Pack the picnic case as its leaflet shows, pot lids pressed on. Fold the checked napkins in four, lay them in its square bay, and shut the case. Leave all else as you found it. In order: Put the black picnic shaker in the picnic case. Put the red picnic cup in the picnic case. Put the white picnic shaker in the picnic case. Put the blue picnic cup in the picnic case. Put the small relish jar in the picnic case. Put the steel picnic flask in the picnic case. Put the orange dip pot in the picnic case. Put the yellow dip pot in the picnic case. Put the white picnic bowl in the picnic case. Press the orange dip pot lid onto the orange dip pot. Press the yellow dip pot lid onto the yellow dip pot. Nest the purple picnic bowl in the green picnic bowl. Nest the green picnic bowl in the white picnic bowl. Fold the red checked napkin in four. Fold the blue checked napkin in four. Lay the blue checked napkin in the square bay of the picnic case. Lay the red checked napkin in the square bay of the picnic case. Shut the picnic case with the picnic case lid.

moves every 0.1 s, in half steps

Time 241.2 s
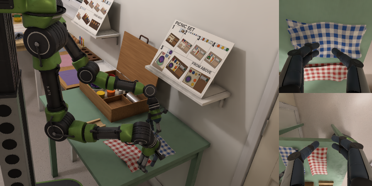C530 R535728483500600501425501433032t500475645i512524647m488524646e437683486 L546741563503600503550501413032t500525645i512476647m488476647e451668588

L498530502495490505500
L497518504
hold
hold
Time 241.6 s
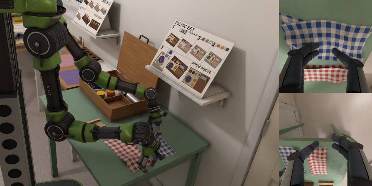C530 R535728483500600501425501433032t500475645i512524647m488524646e437683486 L546745563500600500553500415032t500525645i512476647m488476647e453666588

hold
L498508502
L500518502
L500524500498500500500
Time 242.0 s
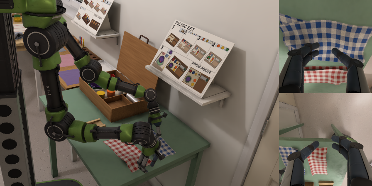C530 R535728483500600501425501433032t500475645i512524647m488524646e437683486 L546748564500600501553500415032t500525645i512476647m488476647e454666588

L500526500498498500500
L498526500
L500524500
L498516500
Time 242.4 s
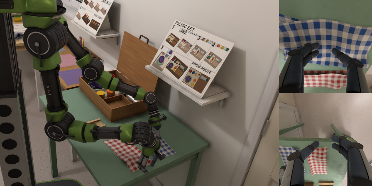C530 R535728483500600501425501433032t500475645i512524647m488524646e437683486 L546753563500600500554500416032t500525645i512476647m488476647e456664588

hold
hold
hold
L498500502
L498502502
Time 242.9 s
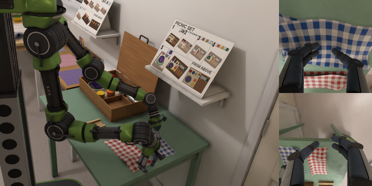C530 R535728483500600501425501433032t500475645i512524647m488524646e437683486 L546753563500600500554500416032t500525645i512476647m488476647e457664588

L498504502
L498506502
L498508502
L498508500
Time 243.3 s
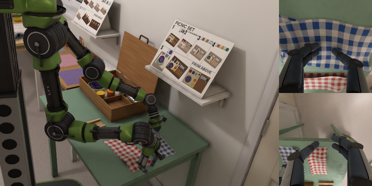C530 R535728483500600501425501433032t500475645i512524647m488524646e437683486 L546755563500600500554500416032t500525645i512476647m488476647e458663587

L496508499
hold
L496506501
hold
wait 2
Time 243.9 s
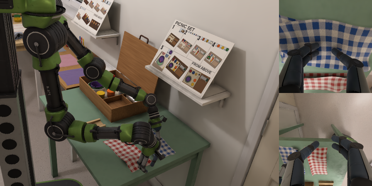C530 R535728483500600501425501433032t500475645i512524647m488524646e437683486 L546755563500600500554500416031t500524645i512476647m488476646e459662587

hold
Lt500501501m500501500
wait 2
L496504501t500495500i500505500m500505500
hold
Lt500495500i500505500
Lt500495500i500505500m500504500
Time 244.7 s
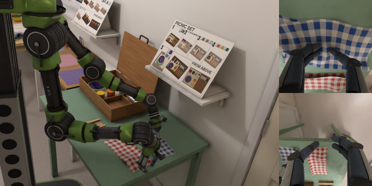C530 R535728483500600501425501433032t500475645i512524647m488524646e437683486 L547755563500600500554500416022t500520645i512481646m488480646e459662587

Lt500495500i500505500m500504500
L493506503t500495500i500505500m500504500
Lt500495500i500505500m500504500
Lt500496500i500505500m500504500
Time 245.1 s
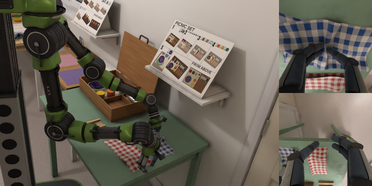C530 R535728483500600501425501433032t500475645i512524647m488524646e437683486 L546755563501600500554499416011t500514645i512486646m488485646e459662587

Lt500496500i500504500m500504500
L494504501t500496500i500504500m500504500
Lt500496500i500504500m500504500
L494506501t500496500i500504500m500504500
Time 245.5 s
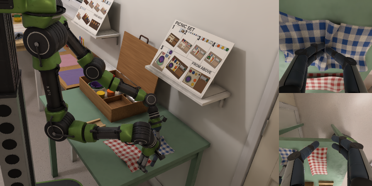C530 R535728483500600501425501433032t500475645i512524647m488524646e437683486 L546755563500600500554499416003t500510645i512491646m488488646e459662587

Lt500496500i500504500m500504500
Lt500501500i500505500m500505500
Li500506500m500501500
L494506501i500506500
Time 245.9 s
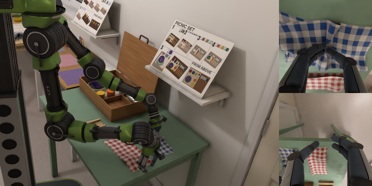C530 R535728483500600501425501433032t500475645i512524647m488524646e437683486 L546755563500600500554500416003t500512646i512494647m488490647e459662587

Li500506500
Lt500494498i500504498m500505498
L494504501t500487494i500508495m500510496
Lt500483492i500511494m500514495
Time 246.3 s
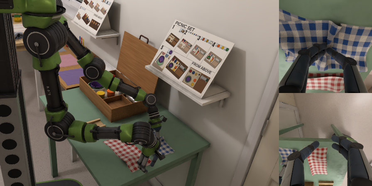C530 R535728483500600501425501433032t500475645i512524647m488524646e437683486 L546755563500600500554500416000t500511645i512495647m488492646e459662587

L494504501i500512494m500512495
hold
L494506501
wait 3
L496496501
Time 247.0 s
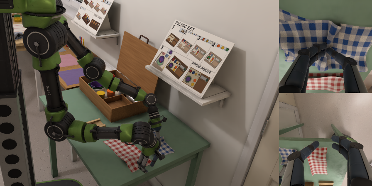C530 R535728483500600501425501433032t500475645i512524647m488524646e437683486 L546755563501600500554500416000t500511645i512495646m488493646e459662587

L494494501
L494486501
L494476499
L494466499
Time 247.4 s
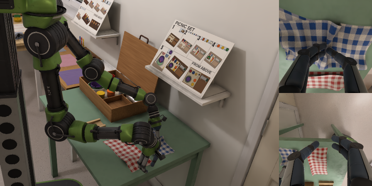C530 R536728483500600501425501433032t500475645i512524647m488524646e437683486 L546753563500600500554500416000t500511645i512495647m488493646e457664588

L494462499
L494464499
L496464499
L496468499
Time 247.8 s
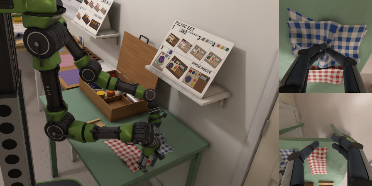C530 R535728483500600501425501433032t500475645i512524647m488524646e437683486 L545746563500600500554500416000t500511645i512495647m488493646e453666588

L496472501
L496478501
L498484502
L498490502
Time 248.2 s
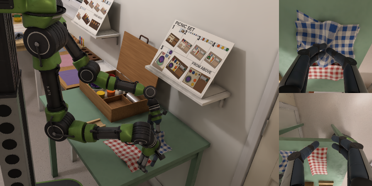C530 R535728483500600501425501433032t500475645i512524647m488524646e437683486 L545742563500600500554500416000t500511645i512495647m488493646e451668588

hold
hold
hold
L496492499
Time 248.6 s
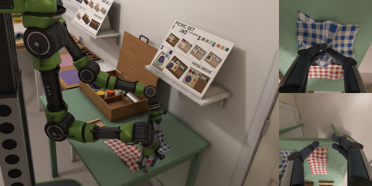C530 R535728483500600501425501433032t500475645i512524647m488524646e437683486 L545742563500600500554500416000t500511645i512495647m488493646e451668588

L496484499
L494474499
L494466501
L492460500
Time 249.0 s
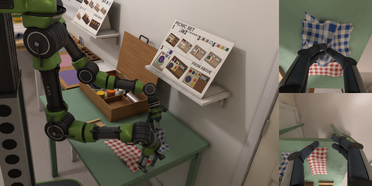C530 R535728483500600501425501433032t500475645i512524647m488524646e437683486 L544737563500600500554500416000t500511645i512495647m488493646e450668588

L492454500
L490452500
L489452502
L487454504500498500500
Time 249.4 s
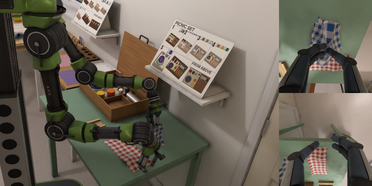C530 R535728483500600501425501433032t500475645i512524647m488524646e437683486 L543729563500600500554500416000t500511645i512495647m488493646e448670588

L486454507
L484456511
L481458515500498500500
L478460518
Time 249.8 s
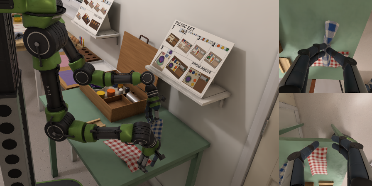C530 R535728483500600501425501433032t500475645i512524647m488524646e437683486 L541722564501600500555500416000t500511645i512495647m488493646e445672589

L477462522500496502500
L474466525
L474470527
L471474531500498500500
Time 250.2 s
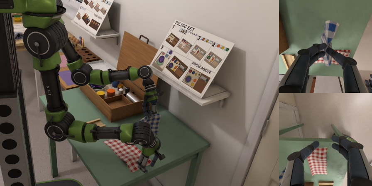C530 R535728483500600501425501433032t500475645i512524647m488524646e437683486 L536715569500600500556500417000t500511645i512495647m488493646e442673591

L471478533
L469484535
L470488537
L470492539
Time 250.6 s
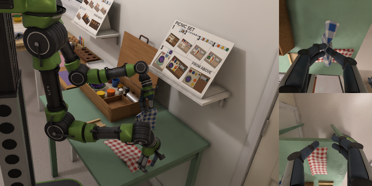C530 R535728483500600501425501433032t500475645i512524647m488524646e437683486 L532712575500600500557500418000t500511645i512495647m488493646e437675593

L472496539
L474498536
L478500528
L484498521
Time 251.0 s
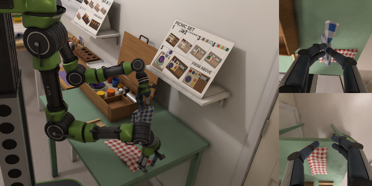C530 R535728483500600501425501433032t500475645i512524647m488524646e437683486 L527712582500600500557500418000t500511645i512495647m488493646e433677595

L489498516
L492500509
hold
hold
hold
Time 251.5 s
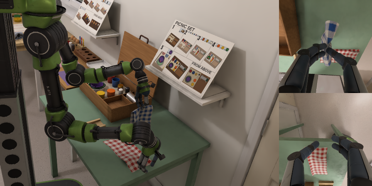C530 R535728483500600501425501433032t500475645i512524647m488524646e437683486 L526712583500600500557500418000t500511645i512495647m488493646e432677595

hold
hold
hold
L495498507
L489498514
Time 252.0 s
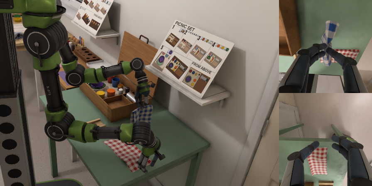C530 R535728483500600501425501433032t500475645i512524647m488524646e437683486 L526712584500600500557500418000t500511645i512495647m488493646e432677595

L481498523500498500500
L476498530
L470498537
L467498540
